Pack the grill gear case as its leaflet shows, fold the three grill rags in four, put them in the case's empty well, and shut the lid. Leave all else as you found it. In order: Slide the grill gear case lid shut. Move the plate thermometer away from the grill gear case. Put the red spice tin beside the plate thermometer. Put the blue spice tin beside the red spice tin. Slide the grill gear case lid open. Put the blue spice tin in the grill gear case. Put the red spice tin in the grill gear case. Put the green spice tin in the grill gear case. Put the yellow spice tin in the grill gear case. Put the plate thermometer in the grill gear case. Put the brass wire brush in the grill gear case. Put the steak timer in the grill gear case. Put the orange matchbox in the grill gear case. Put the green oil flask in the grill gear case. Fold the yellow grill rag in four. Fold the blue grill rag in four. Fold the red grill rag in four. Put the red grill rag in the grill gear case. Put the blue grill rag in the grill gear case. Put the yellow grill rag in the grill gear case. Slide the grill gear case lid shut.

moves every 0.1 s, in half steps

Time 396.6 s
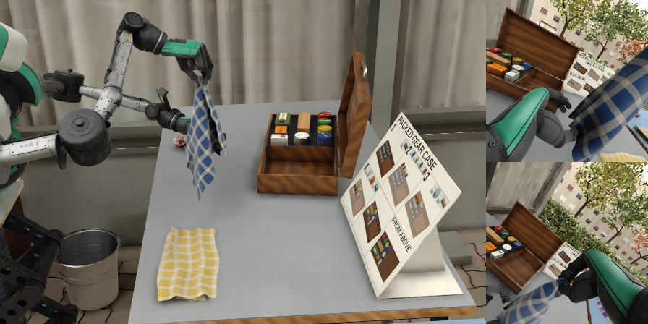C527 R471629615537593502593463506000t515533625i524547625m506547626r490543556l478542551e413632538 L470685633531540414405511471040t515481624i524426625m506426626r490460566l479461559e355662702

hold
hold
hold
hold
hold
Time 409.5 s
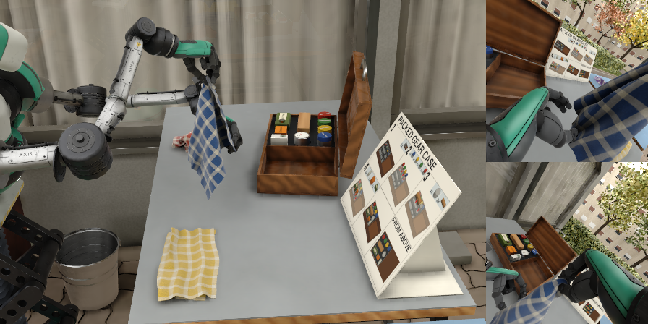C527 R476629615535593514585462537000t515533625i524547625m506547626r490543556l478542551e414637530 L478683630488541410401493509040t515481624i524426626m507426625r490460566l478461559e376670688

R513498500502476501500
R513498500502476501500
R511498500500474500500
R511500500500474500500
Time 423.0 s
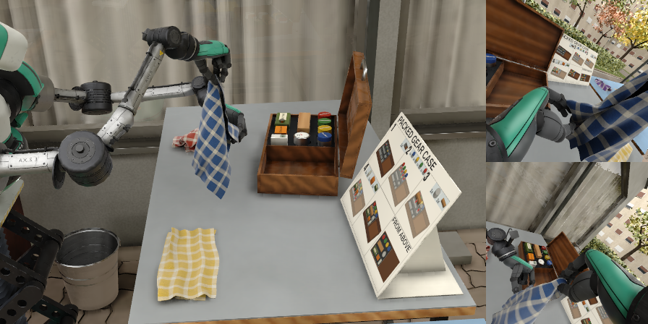C527 R481629616527593526567462564000t515533625i524547625m506547626r490543556l478542551e414639527 L484678634488541410401493509017t515469624i524437625m507437625r490460566l478461559e381667685

L520480509t500510500i500490500m500490500
Lt500511500i500489500m500489500l501500500
L504494501
L500500500
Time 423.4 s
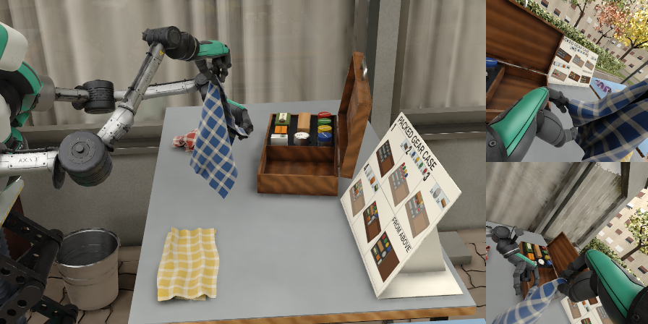C527 R481629616527593526567462564000t515533625i524547625m506547626r490543556l478542551e414639527 L486676635488541410401493509039t515480624i524426625m507426625r490460566l479461559e384665683

hold
hold
hold
hold
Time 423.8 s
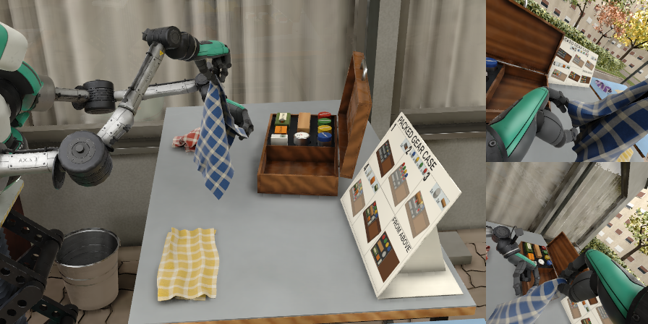C527 R481629616527593526567462564000t515533625i524547625m506547626r490543556l478542551e414639527 L486676635488541410401493509040t515480624i524426625m507426625r490460566l479461559e384665683

hold
hold
hold
hold
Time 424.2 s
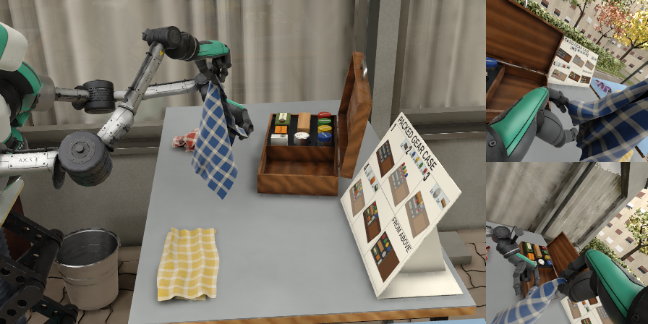C527 R481629616527593526567462564000t515533625i524547625m506547626r490543556l478542551e414639527 L486676635488541410401493509040t515480624i524426625m507426625r490460566l479461559e384665683

hold
hold
hold
hold
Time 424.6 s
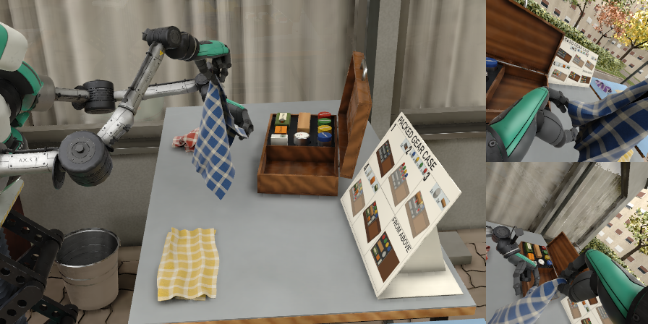C527 R481629616527593526567462564000t515533625i524547625m506547626r490543556l478542551e414639527 L486676635488541410401493509040t515480624i524426625m507426625r490460566l479461559e384665683

hold
hold
hold
hold
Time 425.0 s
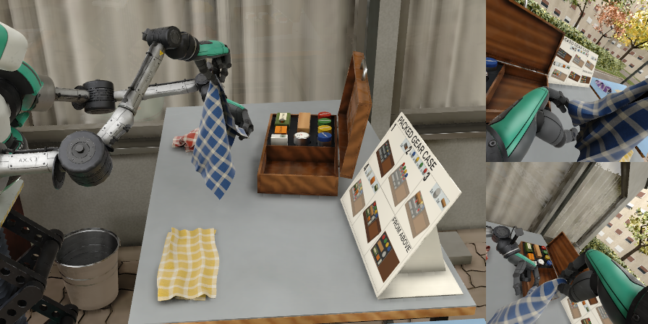C527 R481629616527593526567462564000t515533625i524547625m506547626r490543556l478542551e414639527 L486676635488541410401493509040t515480624i524426625m507426625r490460566l479461559e384665683

hold
hold
hold
hold
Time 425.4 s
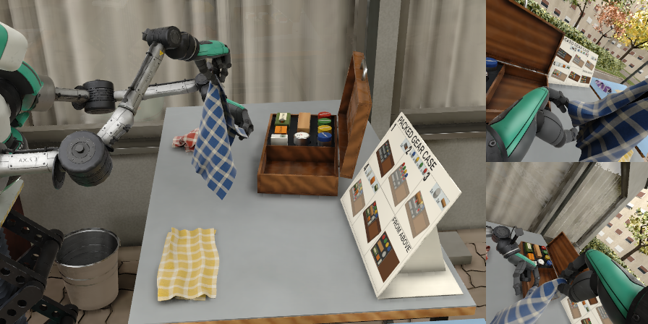C527 R481629616527593526567462564000t515533625i524547625m506547626r490543556l478542551e414639527 L486676635488541410401493509040t515480624i524426625m507426625r490460566l479461559e384665683

hold
hold
hold
hold
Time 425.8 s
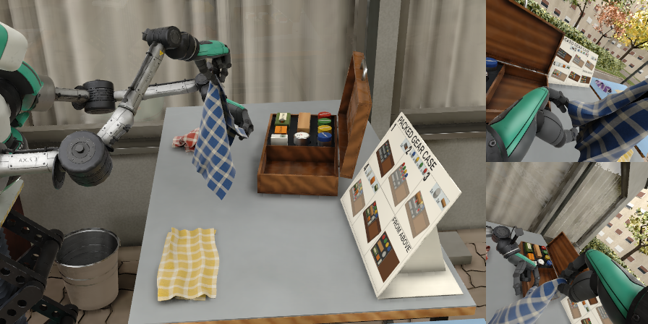C527 R481629616527593526567462564000t515533625i524547625m506547626r490543556l478542551e414639527 L486676635488541410401493509040t515480624i524426625m507426625r490460566l479461559e384665683

hold
hold
hold
hold
hold
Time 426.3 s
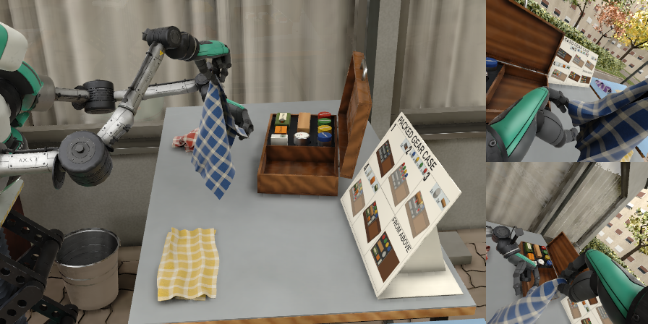C527 R481629616527593526567462564000t516533625i524547625m506547626r490543556l478542551e414639527 L486676635488541410401493509040t515480624i524426625m507426625r490460566l479461559e384665683

hold
hold
hold
hold
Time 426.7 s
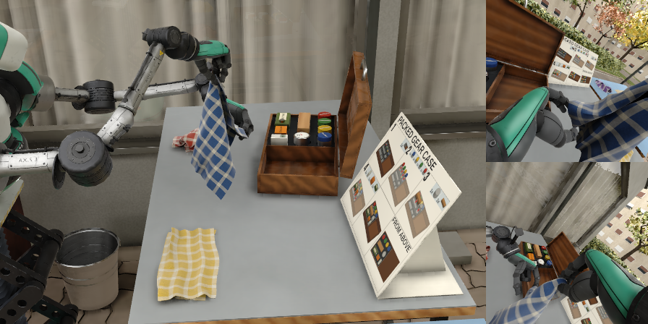C527 R481629616527593526567462564000t516533625i524547625m506547626r490543556l478542551e414639527 L486676635488541410401493509040t515480624i524426625m507426625r490460566l479461559e384665683

hold
hold
hold
hold
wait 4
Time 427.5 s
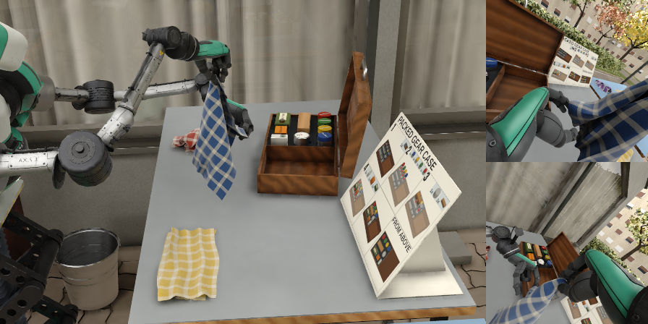C527 R481629616527593526567462564000t515533625i524547625m506547626r490543556l478542551e414639527 L486676635488541410401493509040t515480624i524426625m507426625r490460566l479461559e384665683

hold
hold
hold
hold
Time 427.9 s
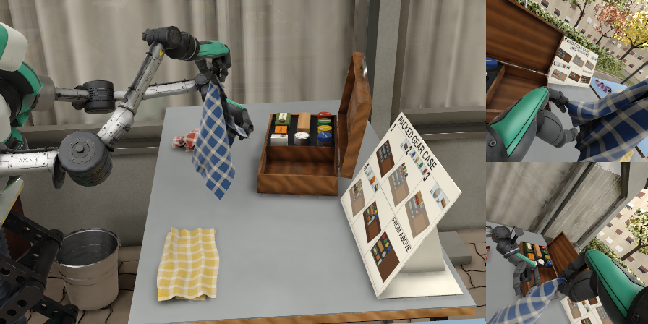C527 R481629616527593526567462564000t515533625i524547625m506547626r490543556l478542551e414639527 L486676635488541410401493509040t515480624i524426625m507426625r490460566l479461559e384665683

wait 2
L501500509t500502500i500498500m500498500
L504502518
L506504524t500504500i500496500m500496500
L509504522t500502500i500498500m500498500
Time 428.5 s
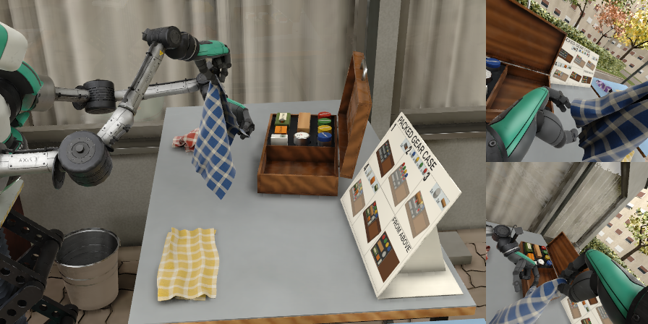C527 R481629616527593526567462564000t515533625i524547625m506547626r490543556l478542551e414639527 L487676638488541410401493509044t515482624i524424626m507424625r490460566l479461559e384665683

L508504520t500503500i500497500m500497500
L505502517
L502502511
hold
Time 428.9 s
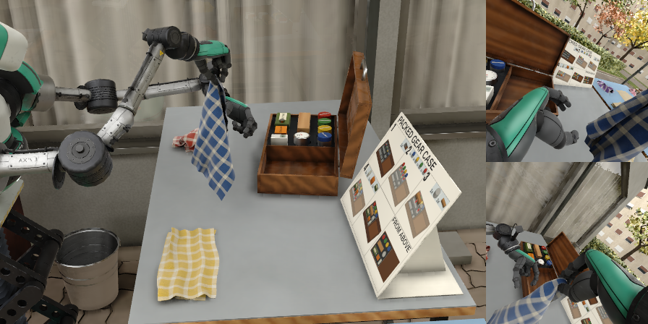C527 R481629616527593526567462564000t515533625i524547625m506547626r490543556l478542551e414639527 L488677642488541410401493509049t515485624i524421626m507421625r490460566l479461559e386664682

hold
hold
hold
hold
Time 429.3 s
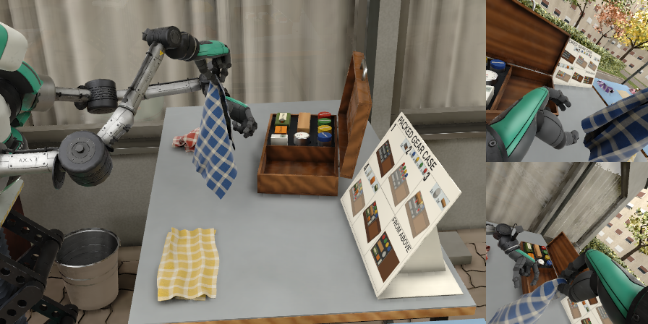C527 R481629616527593526567462564000t515533625i524547625m506547626r490543556l478542551e414639527 L488677642488541410401493509050t515485624i524421626m507421625r490460566l479461559e386664682

hold
hold
hold
hold
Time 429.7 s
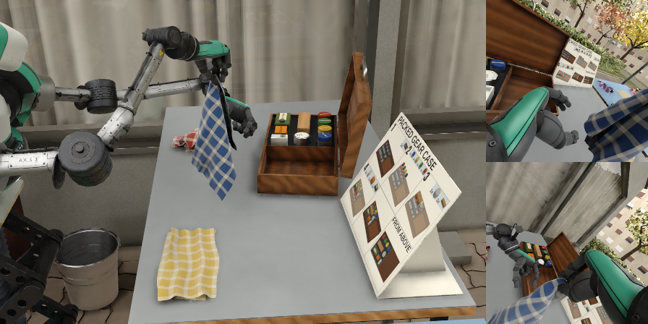C527 R481629616527593526567462564000t515533625i524547625m506547626r490543556l478542551e414639527 L488677642488541410401493509050t515485624i524421626m507421625r490460566l479461559e386664682

hold
hold
hold
hold
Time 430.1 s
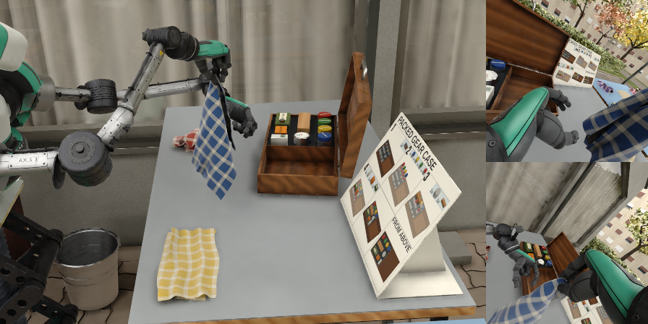C527 R481629616527593526567462564000t515533625i524547625m506547626r490543556l478542551e414639527 L488677642488541410401493509050t515485624i524421626m507421625r490460566l479461559e386664682

hold
hold
hold
hold
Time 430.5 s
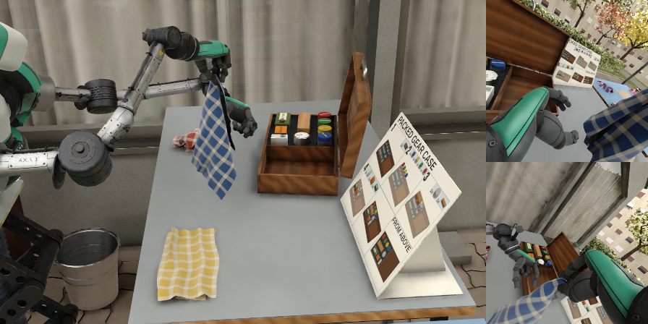C527 R481629616527593526567462564000t515533625i524547625m506547626r490543556l478542551e414639527 L488677642488541410401493509050t515485624i524421626m507421625r490460566l479461559e386664682

hold
hold
hold
hold
hold
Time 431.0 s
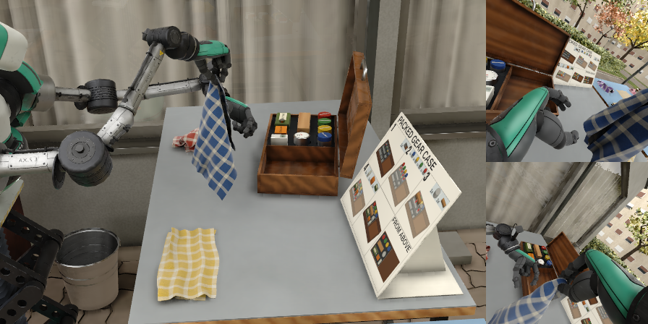C527 R481629616527593526567462564000t515533625i524547625m506547626r490543556l478542551e414639527 L488677642488541410401493509050t515485624i524421626m507421625r490460566l479461559e386664682

hold
hold
hold
hold
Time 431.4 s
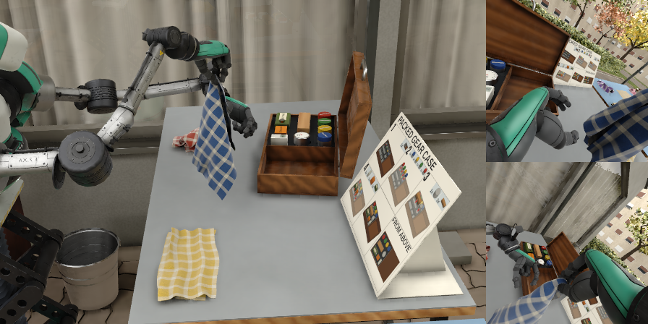C527 R481629616527593526567462564000t515533625i524547625m506547626r490543556l478542551e414639527 L488677642488541410401493509050t515485624i524421626m507421625r490460566l479461559e386664682

hold
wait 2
L496494488
L491488473
L488488464
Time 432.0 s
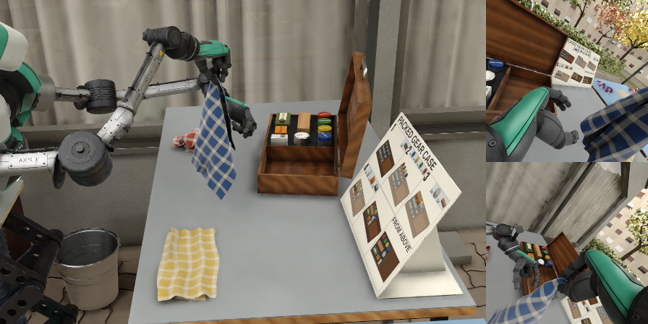C527 R481629616527593526567462564000t515533625i524547625m506547626r490543556l478542551e414639527 L488676640488541410401493509050t515485624i524421626m507421625r490460566l479461559e385665682

L490490464
L491494467e493500508
L494500470
L495506473
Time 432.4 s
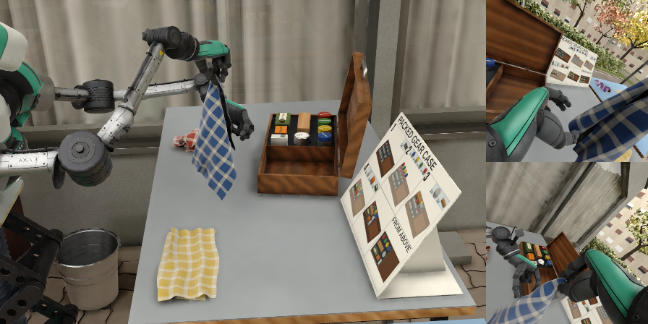C527 R481629616527593526567462564000t516533625i524547625m506547626r490543556l478542551e414639527 L486675633489541410401493509050t515485624i524421626m507421625r490460566l479461559e383665684

L496510475
L496510477
L497508480
L499502487
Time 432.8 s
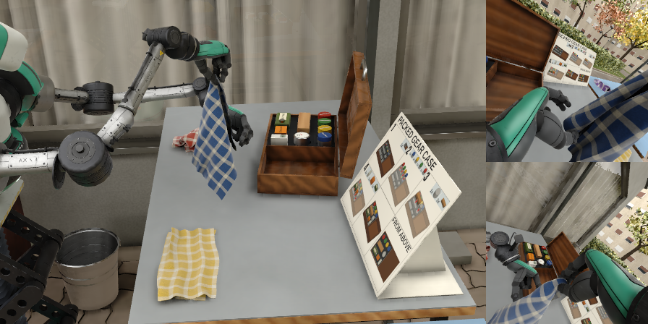C527 R481629616527593526567462564000t516533625i524547625m506547626r490543556l478542551e414639527 L485677628488541410401493509050t515485624i524421626m507421625r490460566l479461559e383667683

hold
hold
hold
hold
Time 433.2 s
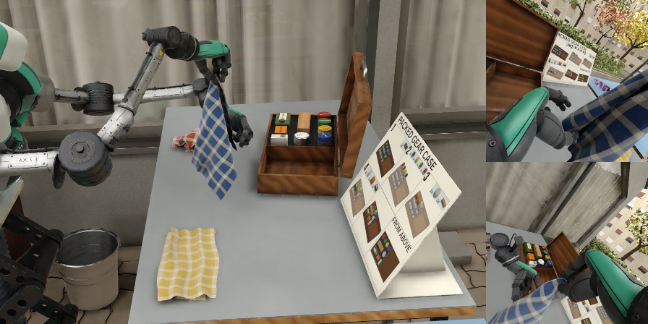C527 R481629616527593526567462564000t516533625i524547625m506547626r490543556l478542551e414639527 L485677627488541410401493509050t515485624i524421626m507421625r490460566l479461559e383667683

hold
hold
hold
hold
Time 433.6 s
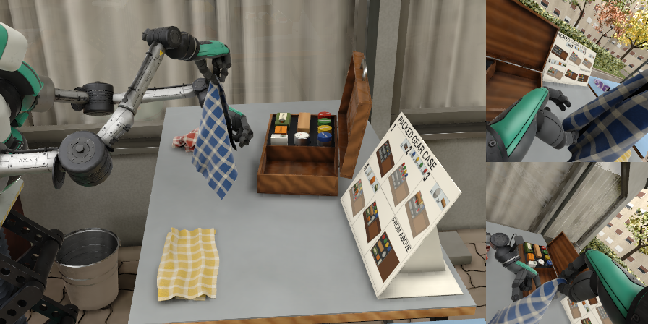C527 R481629616527593526567462564000t516533625i524547625m506547626r490543556l478542551e414639527 L485677627488541410401493509050t515485624i524421626m507421625r490460566l479461559e383667683

hold
hold
L499504497t500495500i500505500m500505500
L500506496t500494500
L498506495i500505500m500505500
